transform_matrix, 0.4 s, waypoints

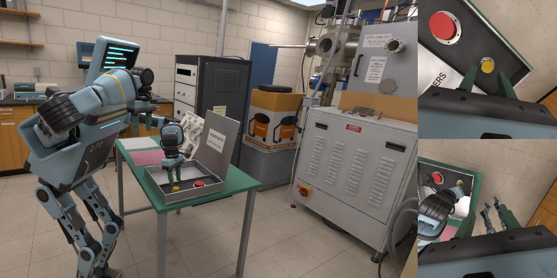R 423 -183 354, 1 0 -100, -35 -93 0, 56. L 527 -48 74, 18 -5 -98, -32 -95 -1, 45. Base. Camera 846 -1036 625, -16 94 -30, 98 19 8
right matrix: 0.935 -0.355 0.010 0.423 -0.355 -0.935 0.000 -0.183 0.009 -0.003 -1.000 0.354; gripper: 0.056
left matrix: 0.932 -0.316 0.175 0.527 -0.312 -0.949 -0.051 -0.048 0.183 -0.007 -0.983 0.074; gripper: 0.045
base: 0.000 0.000 0.000

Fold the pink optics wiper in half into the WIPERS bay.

right matrix: 0.997 -0.083 0.004 0.371 -0.083 -0.997 0.002 -0.085 0.004 -0.003 -1.000 0.264
left matrix: 0.963 -0.236 0.132 0.528 -0.235 -0.972 -0.024 -0.010 0.134 -0.008 -0.991 0.114
